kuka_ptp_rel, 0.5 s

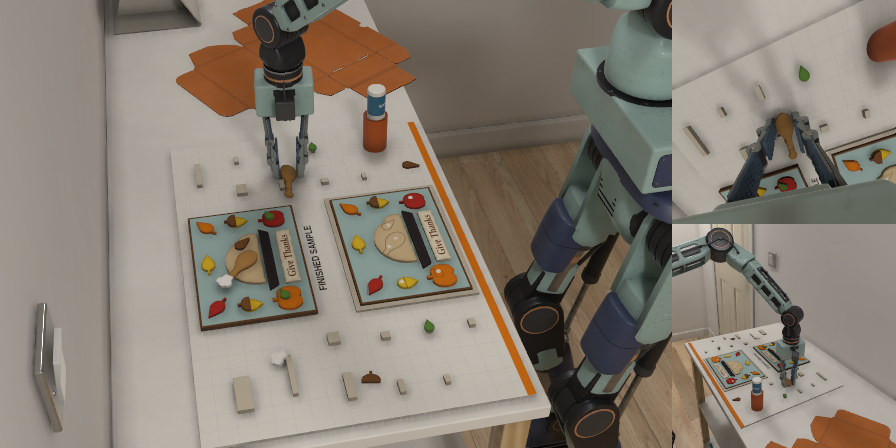R joints -4 68 -41 85 54 48 40, 548 -214 28, 0 0 -100, -99 12 0, 29. Torso joints 440. Base. Camera 711 1060 1018, -14 -74 -66, -98 20 -1

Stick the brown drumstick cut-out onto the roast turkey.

PTP_REL {A1 -3.45, A2 -4.65, A3 -2.78, A4 4.59, A5 -0.73, A6 1.82, A7 1.69}
GRIP(23.9)
SET_torso({t1 -1.2})
